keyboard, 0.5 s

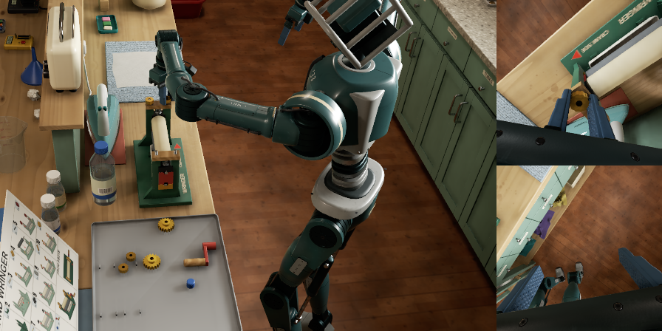R 238 1092 1952, -23 96 12, 50 1 87, 110. L -146 1222 1715, 0 100 0, -63 0 -77, 24. Base. Camera 2286, 6 65 76, 100 -9 0

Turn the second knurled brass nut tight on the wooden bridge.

L> w1 e63 x9
